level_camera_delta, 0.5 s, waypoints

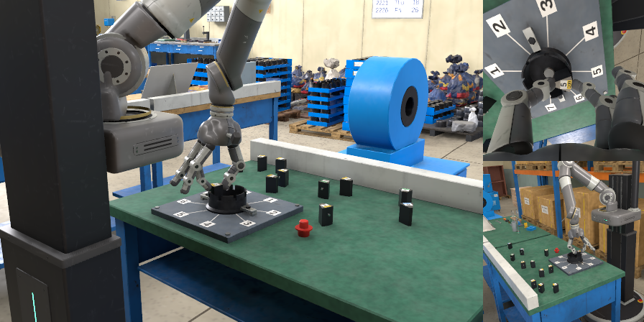R -68 422 1338, -9 100 -4, -91 -10 -40, 26, tips 0 -26 176, 30 96 176, 0 24 177, -30 105 172. Base. Camera 512, 0 26 96, 100 1 0

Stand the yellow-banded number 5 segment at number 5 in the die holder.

R500509500500500500485t500508497i500500500m500488496r500502498 B500500500
